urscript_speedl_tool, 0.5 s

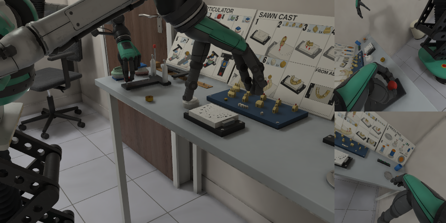R 84 201 556, 1 100 0, 97 -1 25, 96, tips 15 -12 123, 21 106 124, 4 106 125, -13 107 122, -28 104 102. L -171 382 1245, 0 100 -1, -41 1 91, 20, tips 15 -27 124, 24 -62 126, 6 -63 125, -10 -43 56, -22 -42 51. Base. Camera 428, -2 39 92, 100 5 0

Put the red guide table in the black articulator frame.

speedl(in_tool([0.000, 0.000, 0.000, 0.00, 0.00, 0.00]), a=5) # right
rq_move(0) # right
set_thumb([0.000, 0.000, 0.000]) # right
set_index([0.000, 0.000, 0.000]) # right
set_middle([0.000, 0.000, 0.000]) # right
set_ring([0.000, 0.000, 0.000]) # right
set_little([0.000, 0.000, 0.000]) # right
speedl(in_tool([0.003, 0.005, 0.013, 0.00, 0.00, 0.00]), a=5) # left
rq_move(240) # left
set_thumb([0.000, 0.000, 0.000]) # left
set_index([0.000, 0.000, 0.000]) # left
set_middle([0.000, 0.000, 0.000]) # left
set_ring([0.000, 0.000, 0.000]) # left
set_little([0.000, 0.000, 0.000]) # left
set_base([0.000, 0.000, 0.000])
